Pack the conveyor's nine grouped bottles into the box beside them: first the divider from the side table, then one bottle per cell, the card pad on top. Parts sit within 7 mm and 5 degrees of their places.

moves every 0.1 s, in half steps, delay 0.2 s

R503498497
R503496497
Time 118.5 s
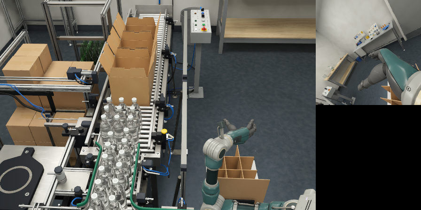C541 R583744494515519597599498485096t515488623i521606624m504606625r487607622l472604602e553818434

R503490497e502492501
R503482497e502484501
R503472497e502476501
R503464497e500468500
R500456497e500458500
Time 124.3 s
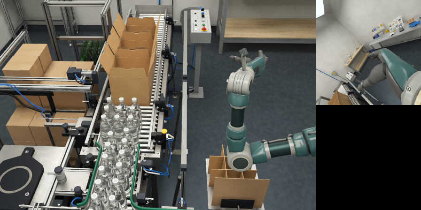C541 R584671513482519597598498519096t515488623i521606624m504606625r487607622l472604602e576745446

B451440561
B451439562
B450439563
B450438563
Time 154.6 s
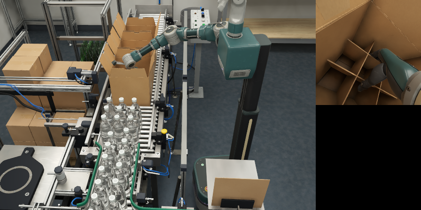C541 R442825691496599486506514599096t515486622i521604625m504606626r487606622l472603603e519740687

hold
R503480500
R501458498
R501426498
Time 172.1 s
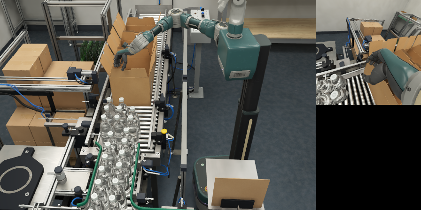C541 R435767642470591471428499570043t515518624i521576626m504576626r488577621l472579609e524718701

R537538398508480494500e467514452
R538538400508480494500e466516446
R540540401508480494500e466514441
R538538400506482492500
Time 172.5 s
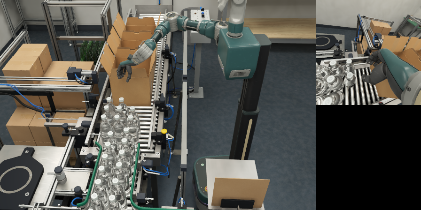C541 R443774621478594473419498559043t515518624i521576625m504576626r488577621l472579609e517720692

R536538400505482494500
R536540403507482495500
R535546413505486497500e478522435
R532548423504490498500
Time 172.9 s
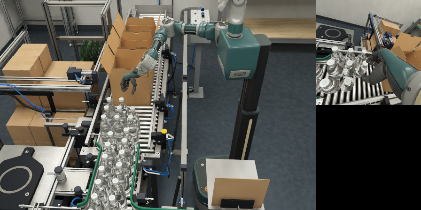C541 R450783601486596475412500548043t515518624i521576625m504576626r488577621l472579609e511723679

R524542442501494498500
R517534460
R508516481
hold
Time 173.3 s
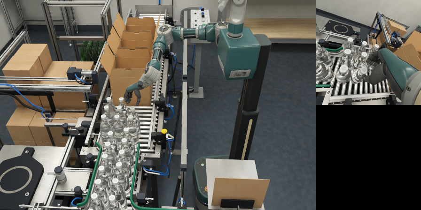C541 R455792587489597477409500542043t515518624i521576625m504576626r488577621l472579609e507728667

R501498498
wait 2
R500512503r500499500
R498528509t500501500i500499500m500499500l500499500
R498540509
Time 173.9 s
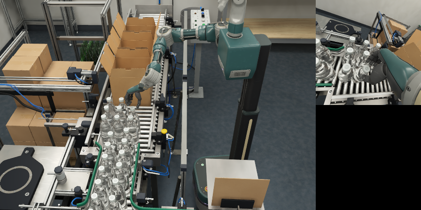C541 R456793586489597476409500542043t515518624i521576625m504576626r488577621l472579609e507730665

R499540504t500503500i500497500m500497500r500498500l500498500e503516497
R503534500t501504500r500497500l500497500
R503526500t501511498i499494499m501496499
R504514498t500502500i500498500m500498500
